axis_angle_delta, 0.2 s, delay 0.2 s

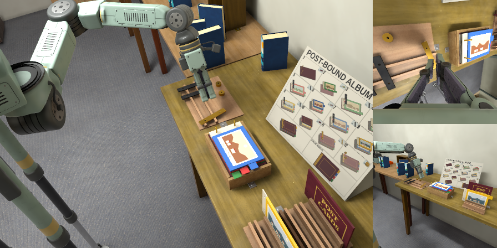R 686 -60 97, -3 -45 -89, -36 -83 43, 6. Camera 281 -781 817, 28 65 -71, 84 -53 -15

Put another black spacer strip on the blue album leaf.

position: 0.2 3.3 -0.8; rotation: 0.70 -0.60 0.40 22.0; gripper: 0.8
